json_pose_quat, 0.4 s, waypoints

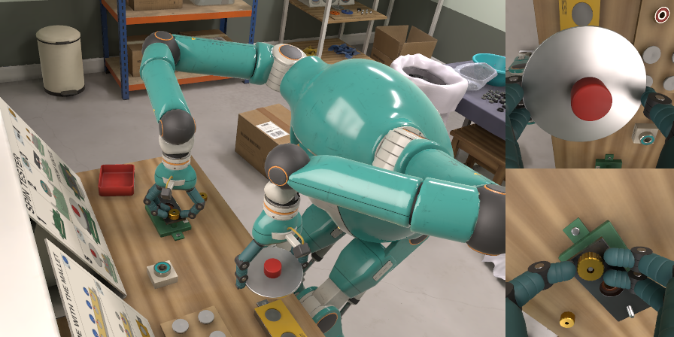R 483 -30 42, 1 0 -100, 84 -54 1, 25, tips 0 -21 129, 12 21 130, -12 20 131. L 414 273 127, 0 0 -100, 100 0 0, 93, tips 0 58 146, 12 -53 147, -12 -51 147. Base. Camera 804 803 797, -43 -70 -56, -88 46 10
{"right": {"position": [0.483, -0.030, 0.042], "rotation": [0.003, 0.879, 0.477, 0.005], "gripper": 0.025, "thumb": [0.000, -0.021, 0.129], "index": [0.012, 0.021, 0.130], "middle": [-0.012, 0.020, 0.131]}, "left": {"position": [0.414, 0.273, 0.127], "rotation": [0.001, -0.709, -0.706, -0.002], "gripper": 0.093, "thumb": [0.000, 0.058, 0.146], "index": [0.012, -0.053, 0.147], "middle": [-0.012, -0.051, 0.147]}, "base": [0.000, 0.000, 0.000]}

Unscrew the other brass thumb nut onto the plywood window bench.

{"right": {"position": [0.484, -0.029, 0.042], "rotation": [0.000, 0.997, 0.073, 0.004], "thumb": [0.000, -0.022, 0.129]}, "left": {"position": [0.414, 0.273, 0.128], "gripper": 0.078, "thumb": [0.000, 0.042, 0.146], "index": [0.012, -0.040, 0.148], "middle": [-0.012, -0.044, 0.147]}}
